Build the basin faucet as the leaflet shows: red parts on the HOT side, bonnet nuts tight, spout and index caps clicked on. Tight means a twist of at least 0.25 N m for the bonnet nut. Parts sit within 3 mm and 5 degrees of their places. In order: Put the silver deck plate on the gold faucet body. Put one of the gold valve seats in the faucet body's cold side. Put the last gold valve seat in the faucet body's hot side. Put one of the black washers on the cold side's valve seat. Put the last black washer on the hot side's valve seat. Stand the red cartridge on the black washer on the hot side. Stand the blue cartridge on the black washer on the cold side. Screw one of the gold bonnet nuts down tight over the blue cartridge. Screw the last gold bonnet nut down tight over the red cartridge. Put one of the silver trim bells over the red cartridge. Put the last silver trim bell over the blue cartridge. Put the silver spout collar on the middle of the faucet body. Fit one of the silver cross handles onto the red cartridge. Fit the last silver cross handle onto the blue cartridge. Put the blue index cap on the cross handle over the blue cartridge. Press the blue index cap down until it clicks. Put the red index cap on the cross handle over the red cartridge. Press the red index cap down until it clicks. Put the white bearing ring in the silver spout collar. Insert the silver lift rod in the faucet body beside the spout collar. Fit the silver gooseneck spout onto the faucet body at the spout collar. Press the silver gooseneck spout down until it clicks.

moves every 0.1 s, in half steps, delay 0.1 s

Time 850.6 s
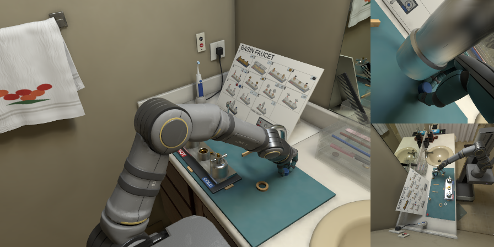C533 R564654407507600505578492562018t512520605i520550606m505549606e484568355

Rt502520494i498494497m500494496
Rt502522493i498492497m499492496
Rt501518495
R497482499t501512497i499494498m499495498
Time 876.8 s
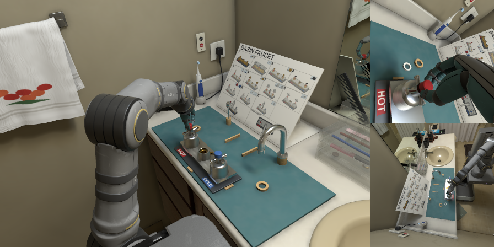C533 R490629446502600504528496596014t513526604i520553605m505551606e466559346

R500500500501500497500
R500500500503500496500
R500504500t501512496
R498508501501500497500
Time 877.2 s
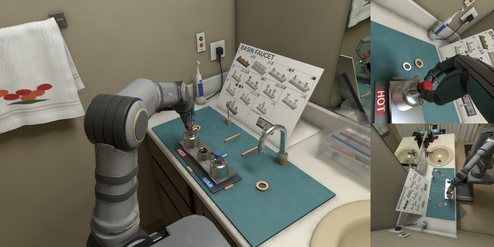C533 R490629446503600504529495596014t513525604i521553605m506551606e466559346

R498510501
hold
hold
hold
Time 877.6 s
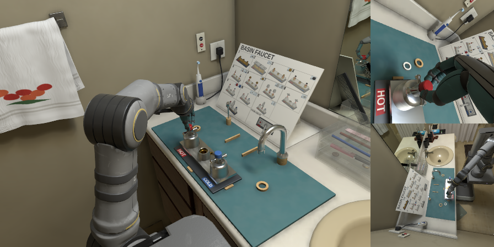C533 R490631446504600505528495596014t513525604i521553605m506551606e466559347

hold
Rt501507498i499496499m500496498
Rt500501500i500499500m500499500
Rt500499500i500501500m500501500
Rt500499500i500502500m500501500
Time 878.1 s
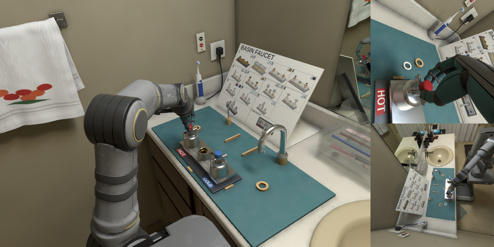C533 R490631446504600505528495596016t513524604i521554605m506552606e466559347

Rt500498500i500502500m500502500
Rt500497500i500502500m500502500
Ri500503500m500503500
Rt500499500i500501500
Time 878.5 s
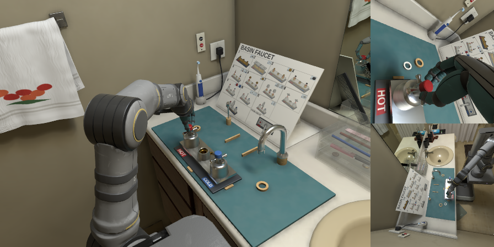C533 R490631446504600504528495596021t512522604i521556605m506554606e466559347

Rm500504500
Ri499500500m500503499
R501496502
R501490502
R501482502498500501500
